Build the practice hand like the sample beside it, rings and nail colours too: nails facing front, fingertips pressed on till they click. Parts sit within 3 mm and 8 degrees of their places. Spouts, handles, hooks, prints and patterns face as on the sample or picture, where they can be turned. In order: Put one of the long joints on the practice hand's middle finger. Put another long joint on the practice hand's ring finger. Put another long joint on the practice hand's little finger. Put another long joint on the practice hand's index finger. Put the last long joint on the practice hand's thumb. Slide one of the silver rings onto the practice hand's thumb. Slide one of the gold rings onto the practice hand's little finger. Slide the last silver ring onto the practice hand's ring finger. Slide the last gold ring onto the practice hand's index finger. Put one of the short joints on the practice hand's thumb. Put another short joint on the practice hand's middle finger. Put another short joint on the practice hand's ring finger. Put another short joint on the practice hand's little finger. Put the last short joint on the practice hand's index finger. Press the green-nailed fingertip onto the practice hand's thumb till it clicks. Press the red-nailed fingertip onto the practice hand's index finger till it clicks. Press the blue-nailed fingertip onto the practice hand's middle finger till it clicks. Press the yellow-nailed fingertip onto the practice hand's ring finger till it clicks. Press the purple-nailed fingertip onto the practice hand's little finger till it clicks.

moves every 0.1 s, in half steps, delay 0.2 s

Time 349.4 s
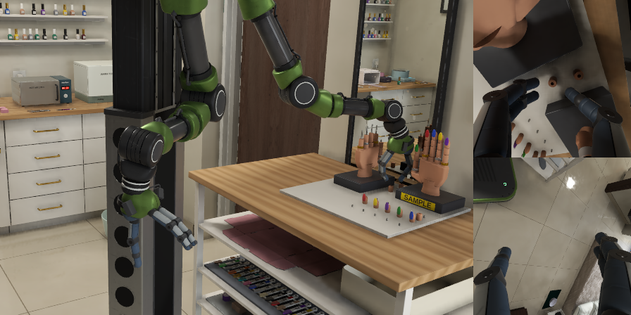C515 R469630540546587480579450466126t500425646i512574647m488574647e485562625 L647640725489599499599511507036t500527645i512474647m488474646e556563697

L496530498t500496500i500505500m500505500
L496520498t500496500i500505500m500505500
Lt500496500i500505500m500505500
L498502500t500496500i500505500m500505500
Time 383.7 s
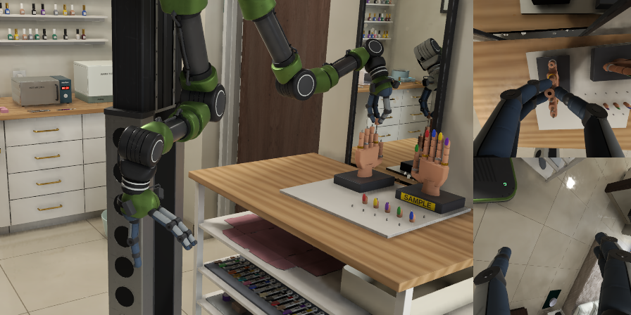C515 R469630540546587480579450466126t500425646i512574647m488574647e485562625 L635594747506599509543506410004t500511645i512491646m488488646e555560711

hold
hold
L498510498
L498522498
L498530498
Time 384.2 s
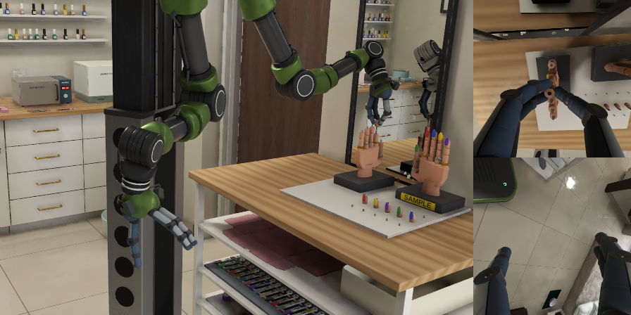C515 R469630540546587480579450466126t500425646i512574647m488574647e485562625 L635595747506599509543506410004t500511645i512491646m488488646e555560711

L496530500
L496524500
L496518500
L498510498
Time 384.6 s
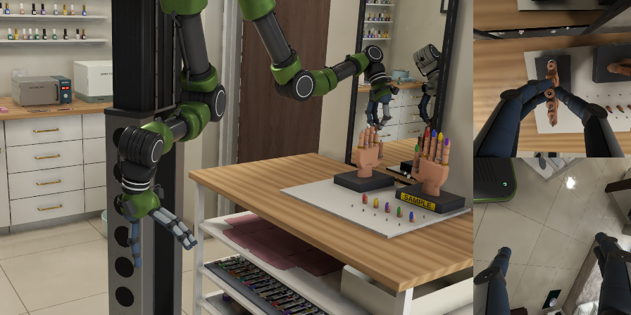C515 R469630540546587480579450466126t500425646i512574647m488574647e485562625 L635600747506599509543506410004t500511645i512491646m488488646e554560710

hold
hold
hold
Lt500491496i500510495m500509496
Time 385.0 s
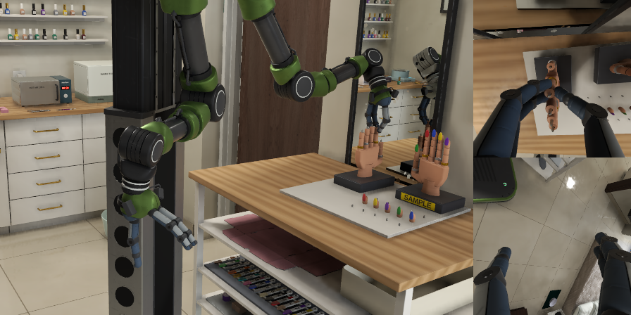C515 R469630540546587480579450466126t500425646i512574647m488574647e485562625 L635601747506599509543506410004t500511645i512491646m488488646e554561710

Lt500497499i500503499m500503499
Lt500501500i500499500m500499500
Lt500502500i500498500m500498500
Lt500503500i500497500m500497500
Lt500504500i500496500m500496500
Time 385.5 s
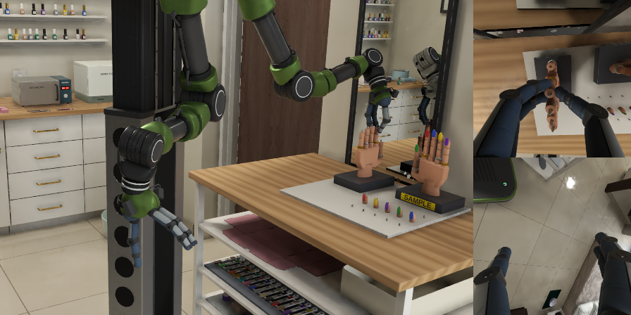C515 R469630540546587480579450466126t500425646i512574647m488574647e485562625 L635601747506599509543506410008t500513645i512489647m488486646e554561710

Lt500512500i500485500m500487500
Li500487500m500489500
Lm500494500
hold
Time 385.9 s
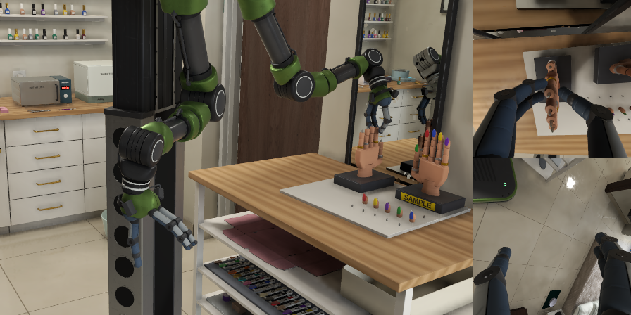C515 R469630540546587480579450466126t500425646i512574647m488574647e485562625 L635601747506599509543506410031t500524645i512477647m488475646e554561710

Li500499500
L498494500
L498492500
hold
hold
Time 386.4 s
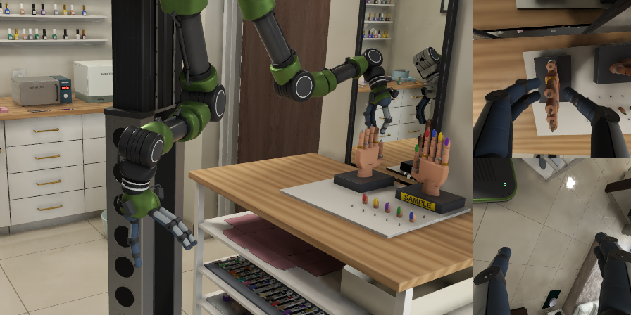C515 R469630540546587480579450466126t500425646i512574647m488574647e485562625 L635601747506599509543506410034t500525645i512475647m488475646e554561710

L496496498
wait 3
L498496498
R498490498e500490500 L498486498e500490500
R498474498e500472500 L498470498e500472500
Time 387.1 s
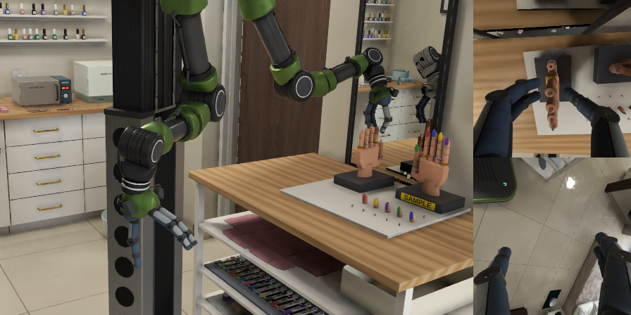C515 R469630540546587480579450466126t500425646i512574647m488574647e485562625 L635601747506599509543506410034t500525645i512475647m488475646e554561710

R498456498e500454500 L498454500e500454500
R498448500e500444502 L498446500e500444500
R496452500e500448502 L496448500e500448500
R496466500e500464502 L496462498e500464500
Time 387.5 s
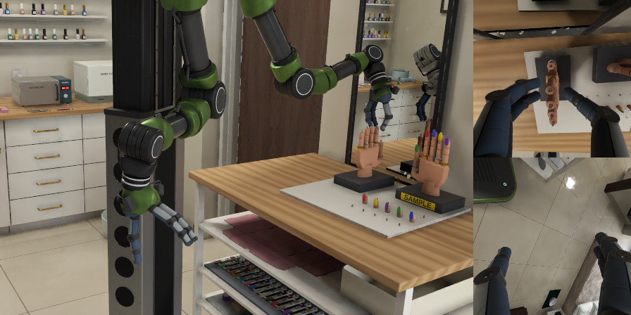C515 R469624540546587480579450466126t500425646i512574647m488574647e485557625 L635595747506599509543506410034t500525645i512475647m488475646e554555710

hold
L498492498
hold
hold
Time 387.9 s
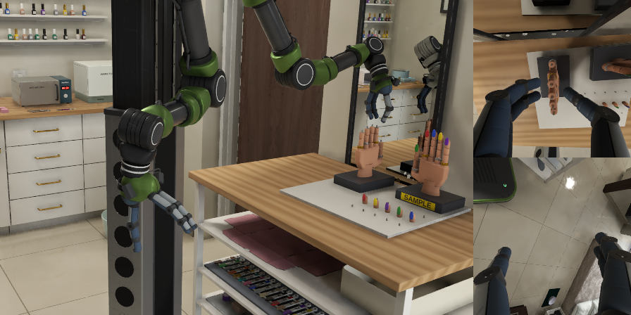C515 R469620540546587480580450466126t500425646i512574647m488574647e485552625 L635591747506599509543506410034t500525645i512475647m488475646e554551710

hold
L499484492502504500500t500503500i500498500m500498500
R498500498 L506472481502510502500t500504500i500497500m500496500
L519462452504522504500i500497500
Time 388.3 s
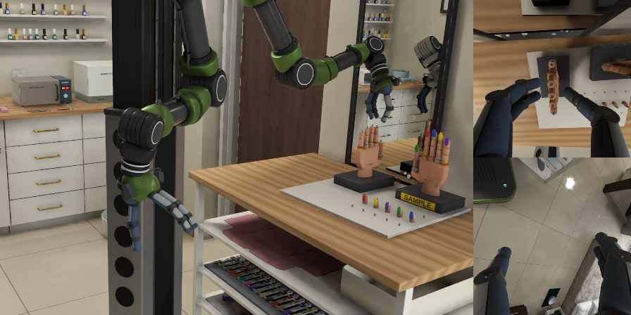C515 R469620540546587480579450466126t500425646i512574647m488574647e485552625 L635591747506599509543506410034t500526645i512475647m488475646e554551710

L532464420504532504500m500498500
L539478391504540504500
L539494373504546504500
L534512366504548504500
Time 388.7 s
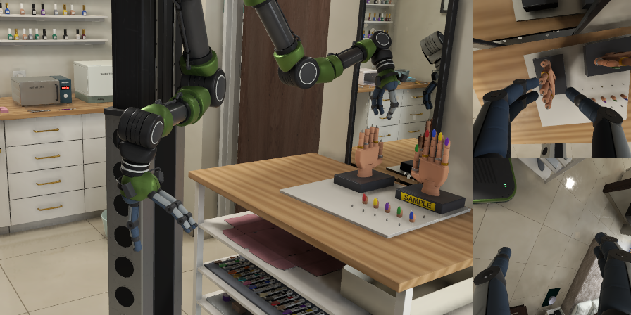C515 R469620540546587480579450466126t500425646i512574647m488574647e485552625 L640586738506599511530509405041t500529645i512472647m488471646e558550707

L528526364504550504500
L520538367502548504500
L513548370502548502500
L505556375502548502500
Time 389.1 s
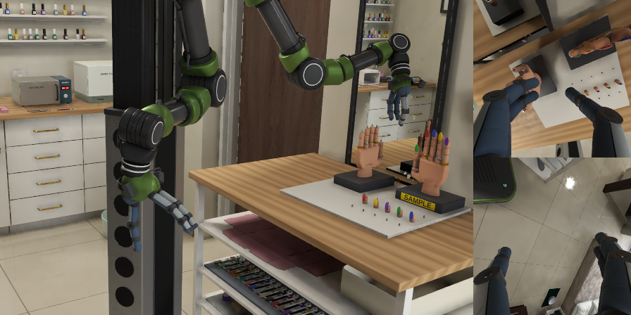C515 R469620540546587480580450466126t500425646i512574647m488574647e485552625 L646589717506599512504512401041t500529645i512472647m488471646e562550699

L500564379502550502500
L494568384502550502500
L488572389502548502500
L483576395502548502500
